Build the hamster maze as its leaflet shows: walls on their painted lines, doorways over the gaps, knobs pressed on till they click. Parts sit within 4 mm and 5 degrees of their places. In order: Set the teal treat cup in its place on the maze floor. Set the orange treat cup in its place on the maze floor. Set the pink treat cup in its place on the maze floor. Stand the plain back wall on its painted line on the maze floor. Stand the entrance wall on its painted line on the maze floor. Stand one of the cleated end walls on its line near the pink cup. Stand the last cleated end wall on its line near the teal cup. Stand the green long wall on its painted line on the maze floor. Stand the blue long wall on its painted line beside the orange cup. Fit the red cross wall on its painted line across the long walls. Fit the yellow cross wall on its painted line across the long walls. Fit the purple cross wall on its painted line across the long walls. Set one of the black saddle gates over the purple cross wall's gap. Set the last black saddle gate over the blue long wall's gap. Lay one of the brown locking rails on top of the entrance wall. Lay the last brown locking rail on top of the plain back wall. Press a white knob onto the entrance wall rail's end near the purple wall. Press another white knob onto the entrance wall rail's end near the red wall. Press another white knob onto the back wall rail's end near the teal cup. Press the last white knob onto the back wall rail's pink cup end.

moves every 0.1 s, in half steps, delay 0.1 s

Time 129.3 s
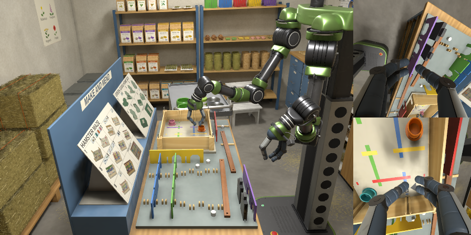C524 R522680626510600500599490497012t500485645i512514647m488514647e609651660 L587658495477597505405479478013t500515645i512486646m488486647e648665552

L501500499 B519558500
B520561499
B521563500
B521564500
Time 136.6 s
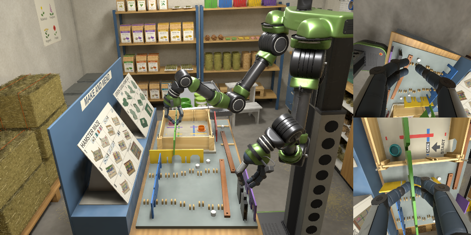C524 R493661598510599498599490498000t500491644i512507646m488507646e574648623 L557658462477597505405479478013t500515645i512486646m488486647e618665515

B497432500
B498435500
B498439500
Ri500472483m500472481 B498444501
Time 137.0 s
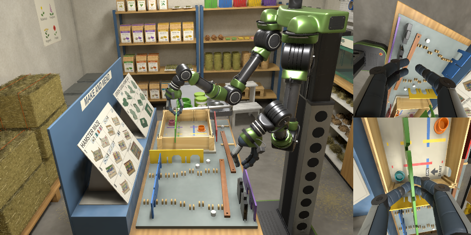C524 R494661630510599498599490498000t500491644i512507646m488507646e575647659 L558658494477597505405479478013t500515645i512486646m488486647e619665551

B497449501
B498456500
B499464500
B499472500
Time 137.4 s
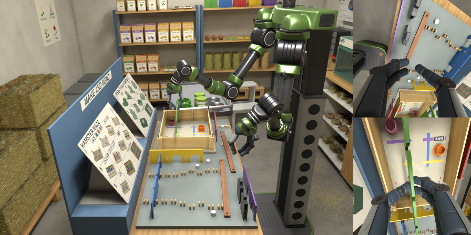C524 R495661649510599498599490498000t500491644i512507646m488507646e575648678 L559658513477597505405479478013t500515645i512486646m488486647e620665570

B499480500
B499488500
hold
hold
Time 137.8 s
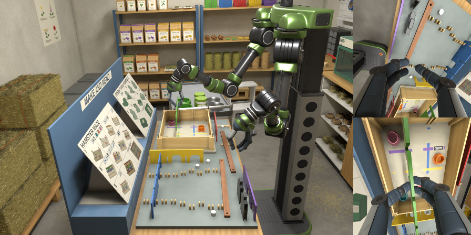C524 R495661655510599498599490498000t500491644i512507646m488507646e575647684 L559658519477597505405479478013t500515645i512486646m488486647e620665576

hold
Rt500530481m500472482
hold
hold
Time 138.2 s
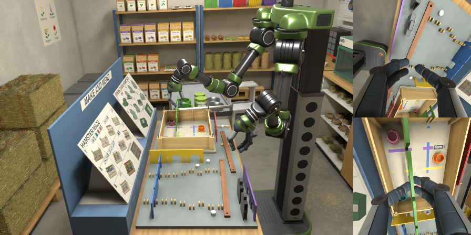C524 R495661654510599498599490498000t500491644i512507646m488507646e575648684 L559659518477597506405479477013t500515645i512486646m488486647e620665576

R504488504
R504476502
R503462503
R501462507500502500500
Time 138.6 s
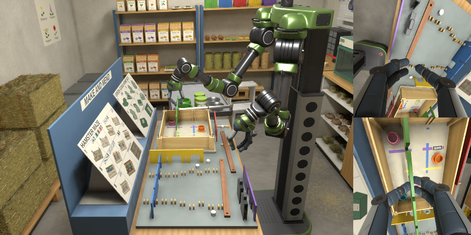C524 R495658654510599498599490498000t500491644i512507646m488507646e574647683 L559659518477597505405479478013t500515645i512486646m488486647e620665576

R501486510
R503514509
R503530506
R503526503
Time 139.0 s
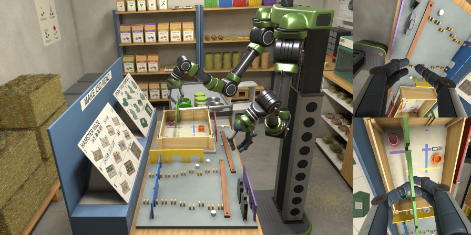C524 R495657655510599498599490497000t500491644i512507646m488507646e574646684 L559659518477597505405479478013t500515645i512486646m488486647e620665576

R503514503
R501508501
R501502501
hold
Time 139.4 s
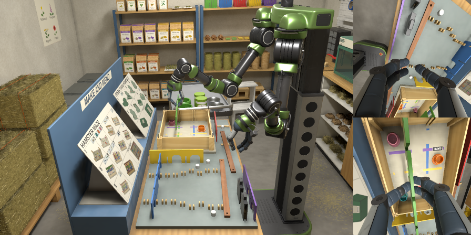C524 R495660655510599498599490497000t500491644i512507646m488507646e575648684 L559659518477597506405479478013t500515645i512486646m488486647e620665576

hold
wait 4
R503500500501502499500
R503504497506502497500
R503510494510502493500
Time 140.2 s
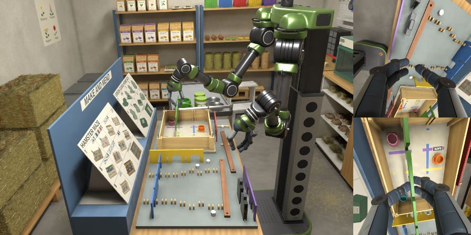C524 R495661655511599499599489497000t500491644i512507646m488507646e575647684 L559659518477597505405479478013t500515645i512486646m488486647e620665576

R503512494512500492500
R503510497
R503510500
R503512503
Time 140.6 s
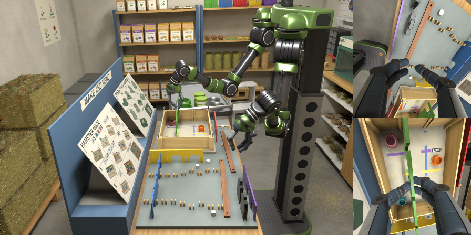C524 R495663654515599504599486496000t500491644i512507646m488507646e574646682 L559659518477597506405479478013t500515645i512486646m488486647e620665576

R503512503
R501512501
R501512501
R501512501t500529482i500471482m500471482
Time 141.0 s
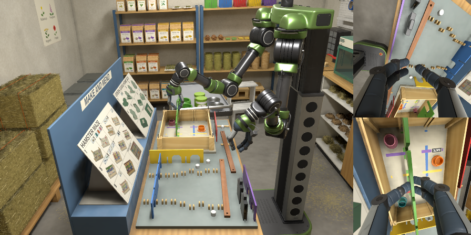C524 R495665654515599504599485496000t500491644i512507646m488507646e575647682 L559659518477597505405479478013t500515645i512486646m488486647e620665576

R501512501
R501512501497500500500
R503512503496500501500
R504512504494500500500
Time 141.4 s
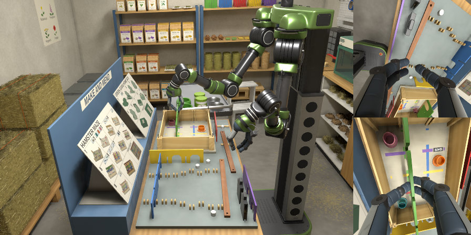C524 R495668654515599504599485496000t500491644i512507646m488507646e576647683 L559659518477597506405479478013t500515645i512486646m488486647e620665576

R503512506494500500500
R503514506494500500500
R501516507493500501500
R503514506
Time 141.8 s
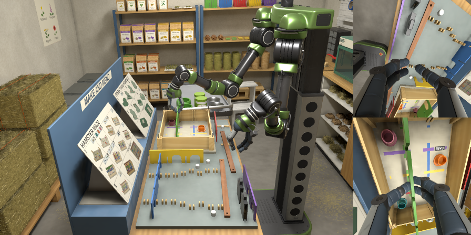C524 R495671654515599501599485496000t500491644i512507646m488507646e577648684 L559659518477597505405479478013t500515645i512486646m488486647e620665576

R501510504
R503506503
hold
hold
